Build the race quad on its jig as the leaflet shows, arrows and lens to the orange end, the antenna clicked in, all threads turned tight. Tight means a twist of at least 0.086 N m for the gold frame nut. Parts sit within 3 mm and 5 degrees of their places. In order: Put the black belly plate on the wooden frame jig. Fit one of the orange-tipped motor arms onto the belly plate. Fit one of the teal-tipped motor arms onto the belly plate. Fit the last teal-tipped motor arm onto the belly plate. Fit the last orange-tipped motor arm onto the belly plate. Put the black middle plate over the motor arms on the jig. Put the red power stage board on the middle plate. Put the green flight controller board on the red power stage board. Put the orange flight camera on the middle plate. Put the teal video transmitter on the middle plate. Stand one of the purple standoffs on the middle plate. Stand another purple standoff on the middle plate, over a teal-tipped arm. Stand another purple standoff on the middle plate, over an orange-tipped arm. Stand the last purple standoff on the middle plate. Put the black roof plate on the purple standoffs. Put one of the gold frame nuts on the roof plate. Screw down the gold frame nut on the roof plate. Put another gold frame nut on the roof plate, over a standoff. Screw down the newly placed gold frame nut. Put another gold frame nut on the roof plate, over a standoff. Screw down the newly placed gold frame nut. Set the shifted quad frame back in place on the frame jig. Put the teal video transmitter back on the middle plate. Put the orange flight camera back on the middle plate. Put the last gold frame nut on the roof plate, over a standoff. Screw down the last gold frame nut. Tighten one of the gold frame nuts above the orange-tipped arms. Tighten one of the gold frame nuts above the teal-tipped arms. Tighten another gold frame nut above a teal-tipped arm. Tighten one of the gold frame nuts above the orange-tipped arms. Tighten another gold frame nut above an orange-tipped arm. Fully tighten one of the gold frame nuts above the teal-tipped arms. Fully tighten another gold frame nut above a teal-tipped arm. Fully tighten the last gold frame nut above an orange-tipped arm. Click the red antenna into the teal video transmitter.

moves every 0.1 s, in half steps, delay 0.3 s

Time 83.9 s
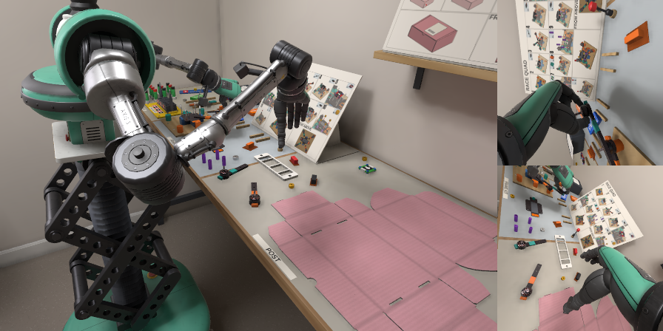C527 R523574442500600500518500598096t515488623i521606624m504606625r487607622l472604602e462559371 L486594556500573568400501499013t517473625i516435625m507455563r490457556l478459551e404551588

L500556500
L500542500
L500528500
L500520500
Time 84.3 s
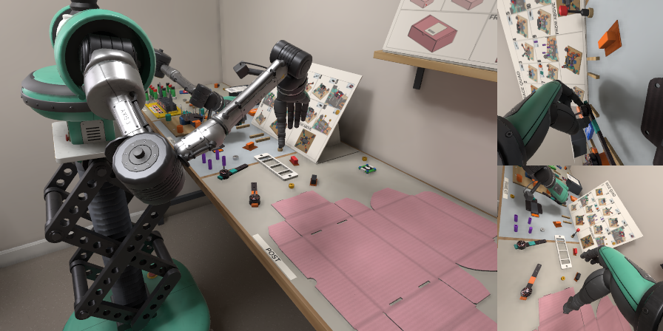C527 R523573442500600500518500598096t515488623i521606624m504606625r487607622l472604602e462559371 L488607553502564576400503500013t517473625i516435625m507455563r490457556l478459551e412556581

L500514500
L499508502
L499502502
hold
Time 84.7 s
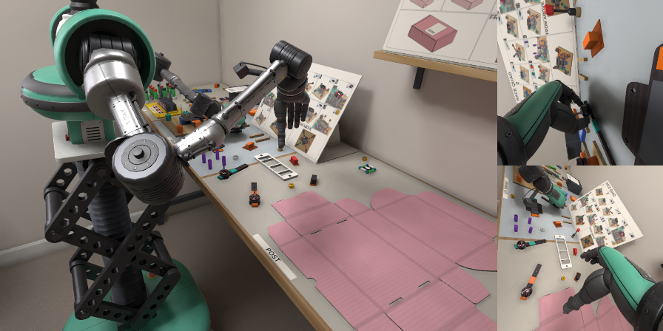C527 R523574442500600500518500598096t515488623i521606624m504606625r487607622l472604602e462559371 L489613553502565576400503500013t517473625i516435625m507455563r490457556l478459551e411559580

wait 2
Lt500492498i500508498
Lt500497499i500503499
Lt500501500i500499500
Li501499500
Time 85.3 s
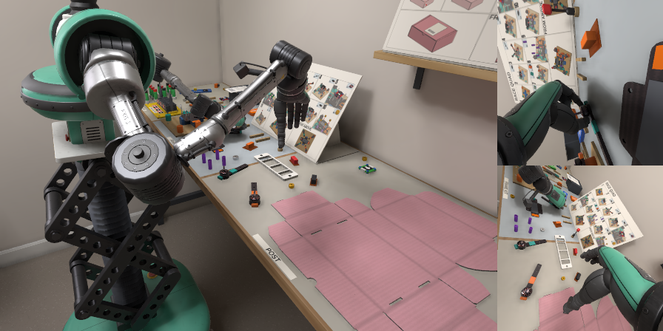C527 R523574442500600500518500598096t515488623i521606624m504606625r487607622l472604602e462559371 L489614553502565576400503500013t516473625i516434625m507455563r490457556l478459551e411560580

Lt501502500i501498500
Lt500502500i500498500
Lt500506500i500495500m500500502r500501501l500501501
Lt499508500i499492500m500501506r500503503l501502503
